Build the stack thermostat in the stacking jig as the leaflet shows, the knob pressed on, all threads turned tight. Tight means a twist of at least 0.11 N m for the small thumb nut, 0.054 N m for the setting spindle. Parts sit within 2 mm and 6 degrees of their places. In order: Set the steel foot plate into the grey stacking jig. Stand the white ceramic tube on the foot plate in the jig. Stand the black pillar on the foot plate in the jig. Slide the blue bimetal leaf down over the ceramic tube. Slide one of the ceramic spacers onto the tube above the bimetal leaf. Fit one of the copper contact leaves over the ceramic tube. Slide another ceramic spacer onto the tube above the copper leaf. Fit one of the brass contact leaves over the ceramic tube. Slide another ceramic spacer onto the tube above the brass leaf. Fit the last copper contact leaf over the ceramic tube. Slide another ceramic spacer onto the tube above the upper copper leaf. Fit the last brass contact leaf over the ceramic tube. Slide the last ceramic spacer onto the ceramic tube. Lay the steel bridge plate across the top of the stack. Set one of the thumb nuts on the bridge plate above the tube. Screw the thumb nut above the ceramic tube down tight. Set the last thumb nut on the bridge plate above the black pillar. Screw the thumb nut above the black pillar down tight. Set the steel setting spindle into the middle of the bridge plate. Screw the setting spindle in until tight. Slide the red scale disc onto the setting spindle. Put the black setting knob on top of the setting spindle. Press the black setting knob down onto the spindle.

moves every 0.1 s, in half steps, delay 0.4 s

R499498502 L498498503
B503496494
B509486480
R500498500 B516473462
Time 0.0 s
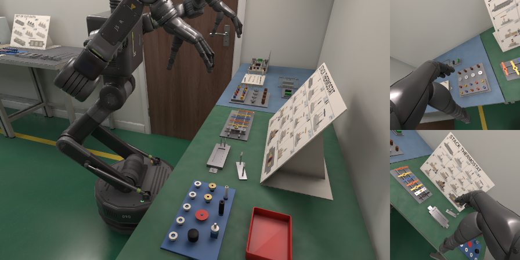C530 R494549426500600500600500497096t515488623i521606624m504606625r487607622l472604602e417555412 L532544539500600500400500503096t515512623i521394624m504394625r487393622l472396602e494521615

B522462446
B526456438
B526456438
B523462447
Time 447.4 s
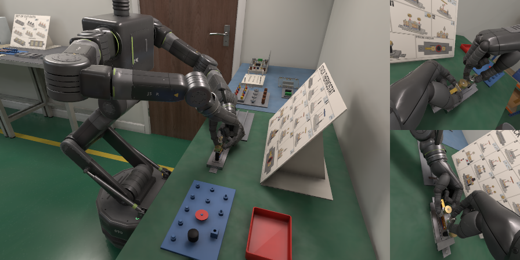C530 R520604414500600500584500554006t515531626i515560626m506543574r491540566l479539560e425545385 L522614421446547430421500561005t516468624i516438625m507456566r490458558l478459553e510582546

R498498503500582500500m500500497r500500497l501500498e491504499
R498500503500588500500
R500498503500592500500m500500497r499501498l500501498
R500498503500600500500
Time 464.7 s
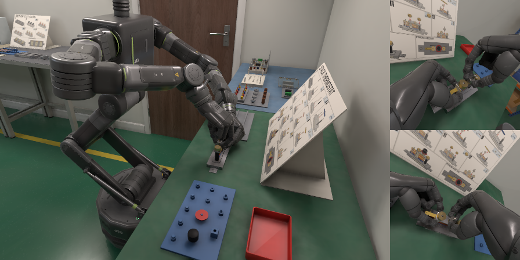C530 R519605414500600500586500449009t515533624i524557625m506558625r490540558l479540553e431543387 L522614421446547430421501561006t515468625i516439625m507456566r490458558l478459553e510582546

hold
R499496504t502515495i498493497m500492496
R499496504500492500500t501507498i499497499m500496499
R498494503500462500500t500499500i501500500m500501500 Lt501494498i500504499
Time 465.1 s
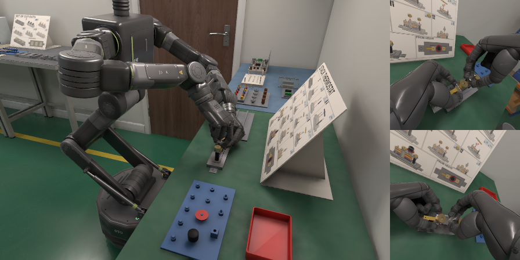C530 R519605414500600500581500441009t514533624i524556625m506558625r490542556l478541551e433543387 L522614421446547430421500561006t515468625i516439625m507456566r490458558l478459553e510582546

R497496500500426500500t500499500i500501500
R497496500502408501500t500499500i500502500m500502500
R497498500500408500500t501500500i499500500m501500500r500498505l500498504e463490493
R499496502498434499500t501508499i499495499m500496499r500498509l501498508
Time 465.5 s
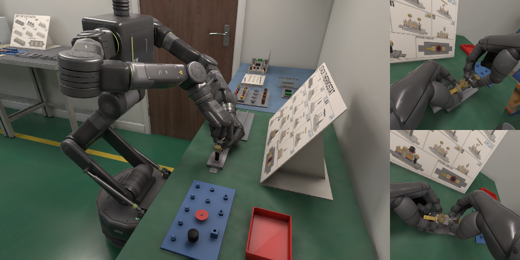C530 R519605414500600500585500448011t514532624i524557625m506558625r490543556l478542551e431543387 L522614421446547430421500561006t515468625i516439625m507456566r490458558l478459553e510582546

R500498500500466497500t502515496i499492498m500492497r500499505l501499504
R499498502t502518494i498490497m500491496r500501499l501501499
R499498502500498500500r500500497
Rt501518494m499491496r500500497
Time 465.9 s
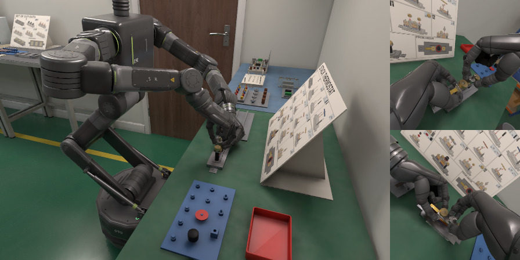C530 R519605414500600500600500501012t515532624i524558625m506560626r490541561l478540555e423542385 L522614421446547430421500561006t516468624i515439625m507456566r490458558l478459553e510582546

Ri498490496r500501497l500500498
R499498502500514500500r500501497
R499498502500532500500m500492496l500501498
R498498503500546500500r500501498l500501498
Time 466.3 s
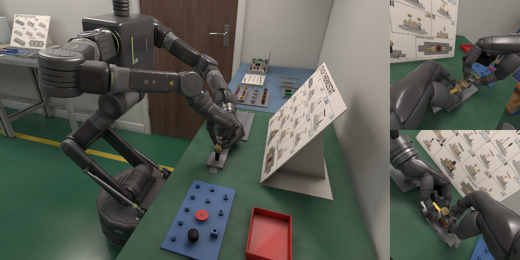C530 R519605414500600500600500506009t515533624i524557626m506558625r490541560l479540554e423542385 L522614421446547430421501561006t516468624i515439625m507456566r490458558l478459553e510582546

R499498504500552500500
R499498504500552500500
R501498506500552500500e534496507
R499498504500552500500
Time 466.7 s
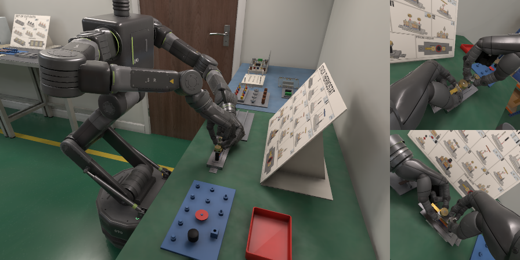C530 R519605414500600500599500489009t515533624i524557625m506558625r490542557l478541552e424542385 L522614421446547430421501561006t516468624i515439625m507456566r490458558l478459553e510582546

R502498504498552499500
R500498503498538499500
Rt506518494i499493497m500490496r499501499
hold
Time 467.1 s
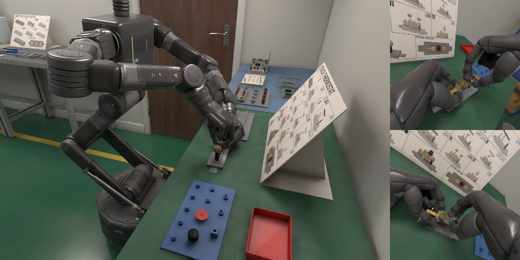C530 R519605414500600500592500460009t512534624i523556625m506559625r490543556l478541551e427542386 L522614421446547430421500561005t516468624i515439625m507456566r490458558l478459553e510582546

hold
hold
Rt508518494m499489495
hold
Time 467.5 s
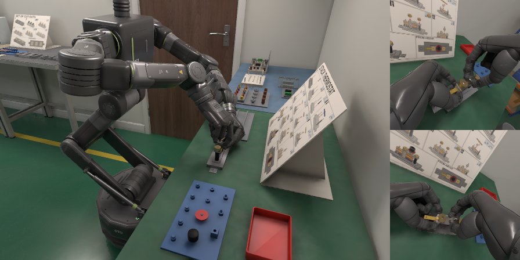C530 R519605414501600500581499441009t511534624i524555625m507560626r490543556l478541551e433542387 L522614421446547430421501561005t516468624i515439625m507456566r490458558l478459553e511582546

hold
R499496504t504509498i499497499m499495498
R500496503502494501500t499500500i500499500m500500501
R499496502502464501500t499499500i500501500m500501500
R496496499500428500500t499499500i500502500m501501500
R494496498500410500500t500499499i500503499m500502499e442498488
